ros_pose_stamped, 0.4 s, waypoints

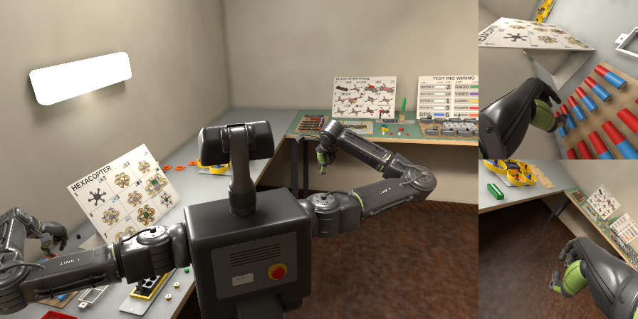R 398 -392 1010, 1 0 -100, 94 -34 1, 11, tips 17 29 106, 18 65 108, 6 44 74, -10 40 66, -21 39 59. L 398 575 896, 17 19 -97, -77 64 -1, 14, tips 15 -25 124, 16 -65 125, 6 -44 74, -10 -41 65, -22 -39 59. Base. Camera -684 150 1590, 90 -19 -39, -24 -97 -8
right_pose: {position: {x: 0.3981, y: -0.3922, z: 1.0101}, orientation: {x: 0.819, y: 0.574, z: 0.006, w: 0.002}}
right_gripper: {position: 0.0106}
right_thumb: {thumb_x: 0.0174, thumb_y: 0.0289, thumb_z: 0.1064}
right_index: {index_x: 0.0177, index_y: 0.0651, index_z: 0.1078}
right_middle: {middle_x: 0.0058, middle_y: 0.0439, middle_z: 0.0738}
right_ring: {ring_x: -0.0097, ring_y: 0.0400, ring_z: 0.0660}
right_little: {little_x: -0.0212, little_y: 0.0387, little_z: 0.0592}
left_pose: {position: {x: 0.3980, y: 0.5753, z: 0.8963}, orientation: {x: -0.421, y: 0.898, z: 0.052, w: 0.117}}
left_gripper: {position: 0.0144}
left_thumb: {thumb_x: 0.0152, thumb_y: -0.0248, thumb_z: 0.1236}
left_index: {index_x: 0.0156, index_y: -0.0648, index_z: 0.1245}
left_middle: {middle_x: 0.0063, middle_y: -0.0436, middle_z: 0.0735}
left_ring: {ring_x: -0.0097, ring_y: -0.0405, ring_z: 0.0652}
left_little: {little_x: -0.0215, little_y: -0.0390, little_z: 0.0590}
base: {forward: 0.0000, left: 0.0000, turn_left: 0.000}

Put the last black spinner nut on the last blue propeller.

right_pose: {position: {x: 0.3987, y: -0.3922, z: 1.0098}, orientation: {x: 0.819, y: 0.574, z: 0.006, w: 0.002}}
right_gripper: {position: 0.0105}
right_thumb: {thumb_x: 0.0174, thumb_y: 0.0287, thumb_z: 0.1065}
right_index: {index_x: 0.0171, index_y: 0.0646, index_z: 0.1076}
right_middle: {middle_x: 0.0057, middle_y: 0.0439, middle_z: 0.0732}
right_ring: {ring_x: -0.0097, ring_y: 0.0399, ring_z: 0.0657}
right_little: {little_x: -0.0210, little_y: 0.0387, little_z: 0.0593}
left_pose: {position: {x: 0.4559, y: 0.5991, z: 0.8799}, orientation: {x: -0.396, y: 0.904, z: 0.066, w: 0.148}}
left_gripper: {position: 0.0133}
left_thumb: {thumb_x: 0.0152, thumb_y: -0.0266, thumb_z: 0.1244}
left_index: {index_x: 0.0148, index_y: -0.0664, index_z: 0.1256}
left_middle: {middle_x: 0.0061, middle_y: -0.0435, middle_z: 0.0740}
left_ring: {ring_x: -0.0096, ring_y: -0.0403, ring_z: 0.0657}
left_little: {little_x: -0.0214, little_y: -0.0392, little_z: 0.0595}
base: {forward: 0.0002, left: -0.0002, turn_left: 0.000}
